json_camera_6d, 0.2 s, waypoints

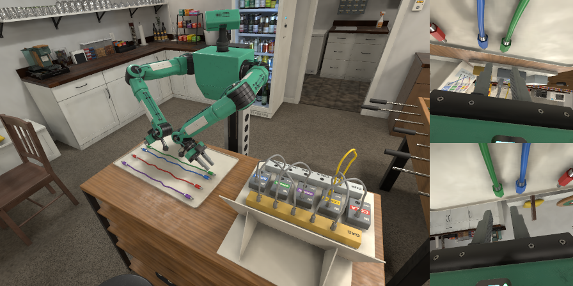R -400 -12 1305, -62 27 73, -56 50 -66, 30. L -27 113 1085, 69 72 -3, 55 -50 66, 30. Base. Camera 775, -5 -82 -57
{"right": {"position": [-0.400, -0.012, 1.305], "rotation": [0.542, 0.825, 0.159, -0.562, 0.497, -0.661], "gripper": 0.030}, "left": {"position": [-0.027, 0.113, 1.085], "rotation": [-0.467, 0.474, 0.747, 0.551, -0.505, 0.665], "gripper": 0.030}, "base": [0.000, 0.000, 0.000]}

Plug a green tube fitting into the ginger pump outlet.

{"right": {"position": [-0.399, -0.006, 1.309], "rotation": [0.543, 0.825, 0.158, -0.563, 0.497, -0.660], "gripper": 0.030}, "left": {"position": [-0.027, 0.120, 1.090], "rotation": [-0.470, 0.470, 0.747, 0.554, -0.502, 0.664], "gripper": 0.030}, "base": [0.000, 0.000, 0.000]}
